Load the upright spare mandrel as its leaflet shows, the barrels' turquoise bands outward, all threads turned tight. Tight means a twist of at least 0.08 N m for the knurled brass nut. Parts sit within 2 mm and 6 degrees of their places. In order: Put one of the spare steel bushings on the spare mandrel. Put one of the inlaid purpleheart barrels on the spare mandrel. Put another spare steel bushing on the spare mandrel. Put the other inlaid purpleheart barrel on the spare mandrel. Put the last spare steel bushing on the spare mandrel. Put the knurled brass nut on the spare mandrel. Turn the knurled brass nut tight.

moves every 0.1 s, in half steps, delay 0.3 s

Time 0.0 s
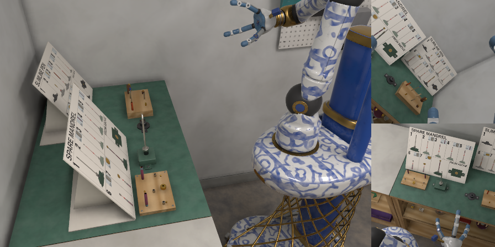C534 R543599542406508468468459585142t500418647i571541647m429541647e609558489

hold
R494504497499498496500t500506500i495497500m505497500
R487512492495496491500t500512500i490494500m510494500
R476522483492492485500t500511500i490494500m510494500
R467530476491488479500t500509499i491495499m509495499
R461536471489486472500t500506500i491495500m509495500
R462540469490484468500t500505500i490495500m510495500
R462542465490486466500t500506500i490494500m510494500
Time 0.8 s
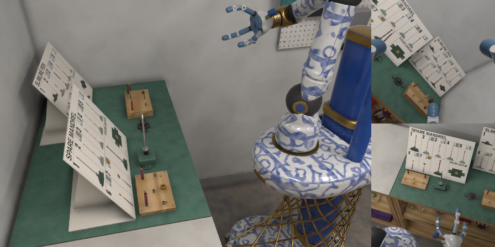C534 R539602539408513464461466585123t500430647i560535647m440535647e608558489

R462544463490486464500t500507500i490494500m510494500
R467544461492486465500t500508500i490494500m510494500
R466546463496488465500t500508500i490494500m510494500
R469546462498488466500t500508500i490494500m510494500
R471546460501488464500t500508500i490494500m510494500
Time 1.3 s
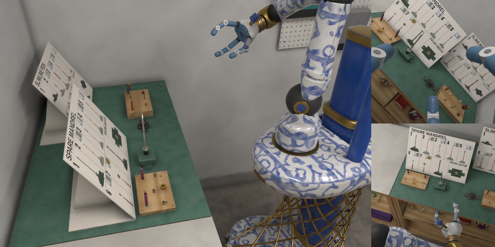C534 R530614530421535450443487581093t500441647i545526647m455526647e604557491

R473546460503490464500t500508500i489494500m511494500
R473546458505490464500t500511500i489494500m511494500
R475546456507492463500t500512500i489494500m511494500
R473546458511492463500t500512500i489493500m511494500
R475546456515492466500t500512500i490494500m510494500
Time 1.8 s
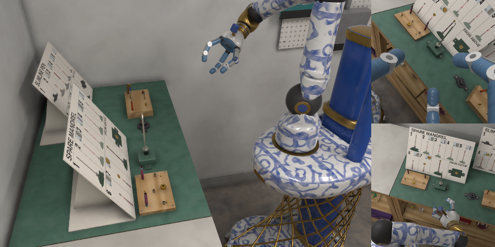C534 R523626519441556443434507575061t500454647i530517647m470517647e599557492

R473546456517492466500t500513500i495497500m505497500
R474544454520494468500t500513500i496498500m504497500
R472542454524494473500t500507500i498499499m502499499
R470538452527494477500t500506497i489494495m511494495
R466536449529494482500t500503500i499499500m501500500
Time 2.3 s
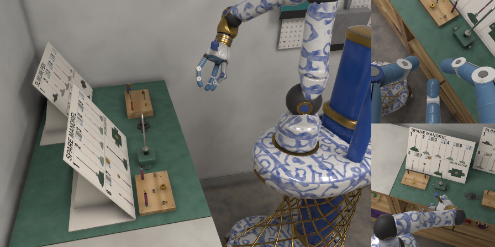C534 R517639508467578447433520572027t500474647i517510647m483510647e594557493

R465532447528496487500t500504498i496498498m504498498
R465526445527496491500t500508497i492495495m508495495
R465520443525494497500t500499501i502501501m498501501
R463518441524494501500t500498502i506503503m494503503
R466514439522496505500
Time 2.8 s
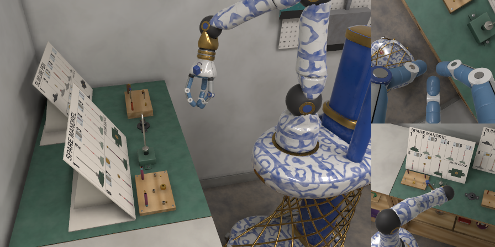C534 R509649496484593467433515573012t500483645i511506645m489506645e588557491

R468510439517494506500
R472506438515494508500
R474506436513494510500
R476504434508494513500
R478502435506494513500
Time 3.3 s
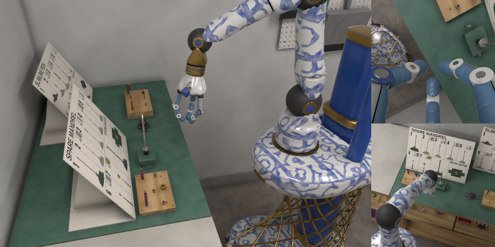C534 R500654481484597485429499570017t500483646i514508646m486508646e584557488

R482500435506494513500
R484500433504492513500
R489498432502492512500
R490498434500492512500
R493496432498492512500
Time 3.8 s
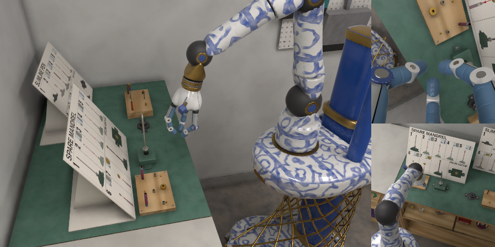C534 R494654464475596492426486566018t500482646i514508646m486508646e581558485

R495496433499492510500
R498496435499492510500
R500498441497494510500
R502496452497494508500
R503496464497496506500
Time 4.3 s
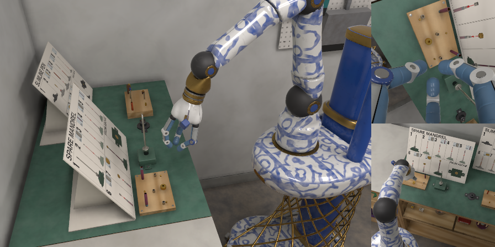C534 R491654447466594490423478560018t500482646i514508646m486508646e580558482

R503498480498498504500
R501500492
hold
hold
hold
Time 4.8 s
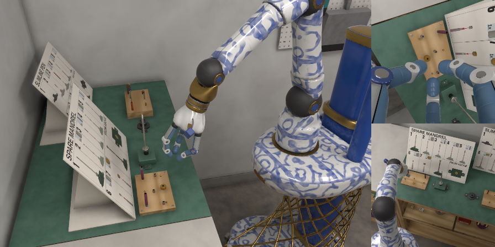C534 R491653437461591487422475558018t500482646i514508646m486508646e579558480

R496506501500500498500
R490514503501500494500
R479532505504502488500
R469550508507502481500
R458570513507504475500
R450582516508506471500
R446588515510506469500
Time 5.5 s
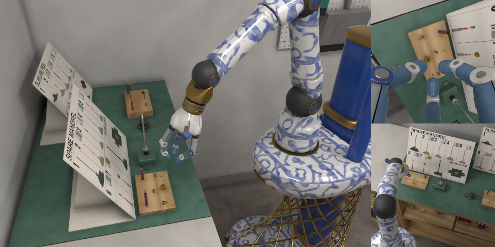C534 R489656438465593488422478558018t500482646i514508646m486508646e575559478

R446588515510506469500
R454580512507504475500
R466570510505504480500
R481554506504502488500
R490540503
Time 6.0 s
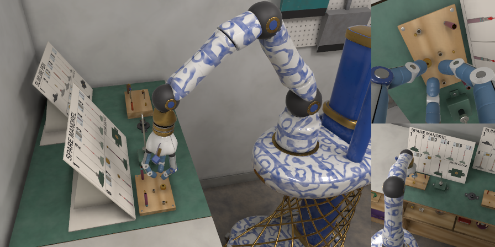C534 R478677441491600497421494560018t500482646i514508646m486508646e548573470

R498520502
hold
hold
hold
R500508498
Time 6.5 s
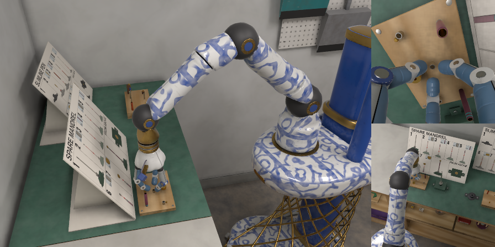C534 R473690443501600501421500562018t500482646i514508646m486508646e536583467

R500516498
R500520498
R500516500
R500510500
hold
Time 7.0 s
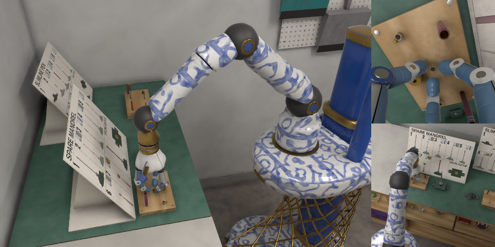C534 R473692443500600500421500562018t500482646i514508646m486508646e536583467

Rt500502500i498499500m502499500
Rt500504500i496498500m504498500
Rt500504500
Rt500504500i496498500m504498500
Rt500504500i496498500m504498500
Rt500504500i496498500m504498500
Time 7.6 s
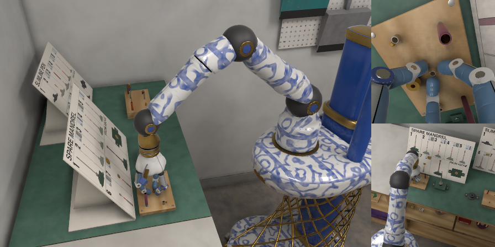C534 R473694443500600500421500562014t500484646i513507646m487507646e535584467

Rt500505500i496498500m502499500
Rt500502499i496498498m503498498
hold
Rt500501498
hold
hold
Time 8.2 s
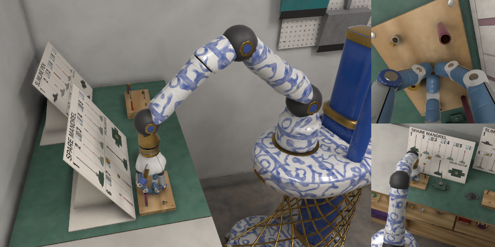C534 R473694443500600500421500562005t500490647i509505647m491505647e535584467

hold
R502488500
R502472502
R499448508
R496430516
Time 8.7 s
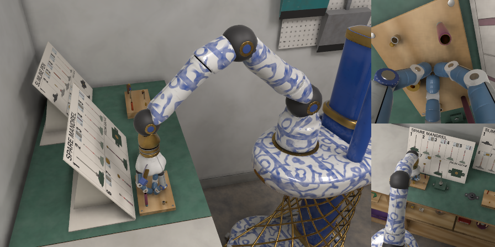C534 R473694443500600500421500562005t500489646i509505646m491505646e535584467

R491420535500504500500
R489418553500506500500
R486416565500506500500
R483416566500506500500
R485416567500506498500
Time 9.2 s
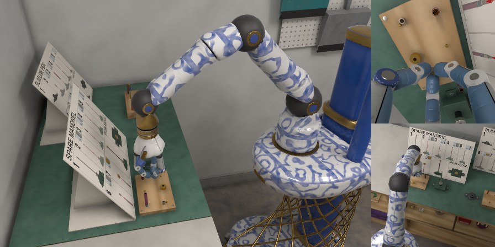C534 R472678448500600500422500563005t500489646i509505646m491505646e540579470

R485416567500506498500
R485418567500506498500
R485420569500506500500
R483430570502506500500
R483444570502506500500
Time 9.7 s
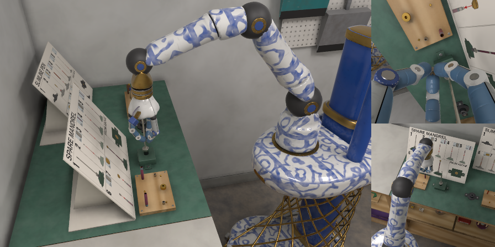C534 R468656465500600500426500567005t500489646i509505646m491505646e546573478

R483468568500506498500
R486486565500506498500
R488506549
R492516527e494504517
R496514512e498502512
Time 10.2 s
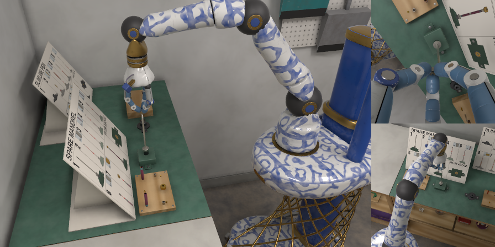C534 R464642483500600500430500571005t500489646i509505646m491505646e545572484

hold
hold
R500500498
hold
R500506498i498498498
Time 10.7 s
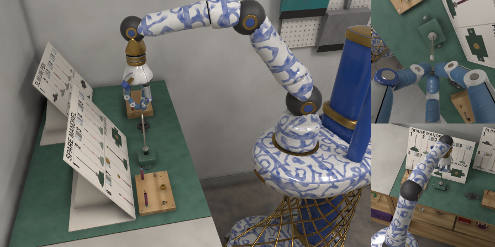C534 R463644488500600500430500572005t500489646i509505646m491505646e543573488

R501510494
R501512492
R501510494
R500510498
R500510502
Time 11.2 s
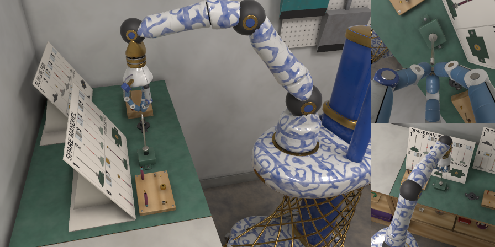C534 R463646487500600500430500572005t500489646i509505646m491505646e543573487

R502510502
R502510502500502502500
R500508502
R500508500500500500500
hold
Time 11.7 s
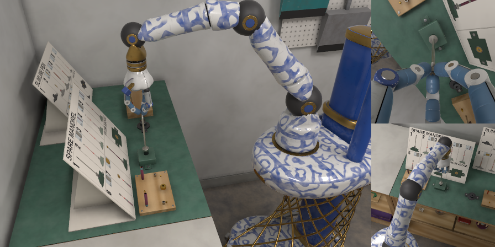C534 R463648487500600500430500572005t500489646i509505646m491505646e543574487

hold
hold
R500512500
R500526500502500502500
R500534498511500509500
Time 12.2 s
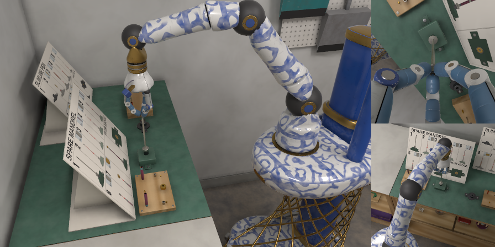C534 R463650487500600500431500572005t500489646i509505646m491505646e543574487

R502536496520500519500i498499499
R505534495525502525500
R505536495527502526500
R505536495527500526500m504499498
R504538497527500526500
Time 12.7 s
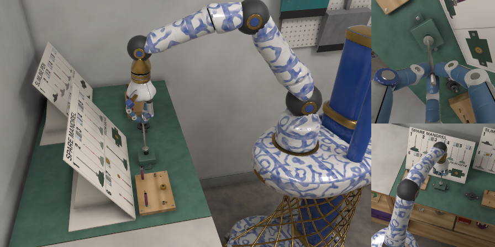C534 R463657487491599509431487571005t500489646i509505646m491505646e545572485

R504538497527500526500
R502538496525500523500
R502544496521500521500
R502552496516500516500
R502558498i497500499m503497498
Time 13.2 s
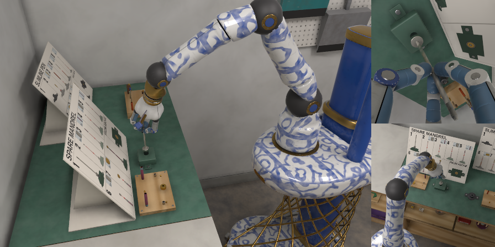C534 R463666487470590531437457565006t500489646i510505646m491506646e552569476

R500558500
R500546500
R500532500t500501500i498499500
R500516500i500499500m501499500
Rt500499500i501500500m500501500
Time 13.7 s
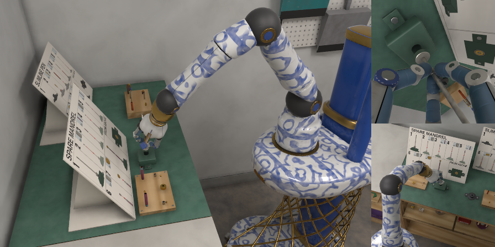C534 R463680487462584539442446560006t500489646i509506646m490506646e549573466

Rt500499500m499501500
Rt500498500i502501500m498501500
Rt500497500i503502500m498501500
Rt500495500i504502500m497502500
Rt500495500
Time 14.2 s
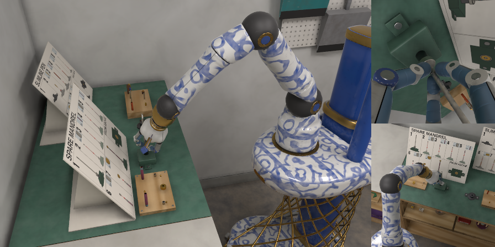C534 R463683487462584539442446560009t500488646i510506646m489507647e547575464

hold
Rt500496501
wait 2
R504492497
R511480491t500496502
R518460482t500498501m499500500
R523446475t500501500i501501500
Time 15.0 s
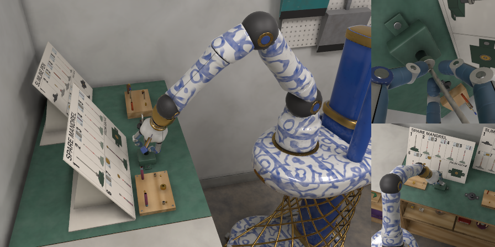C534 R463682487462584539442446560016t500484645i514508646m486509647e547575464

R526438467m499500500
R527442461498500498500t500501500
R518462442491500491500
R506486422484500482500
R496504407479500477500
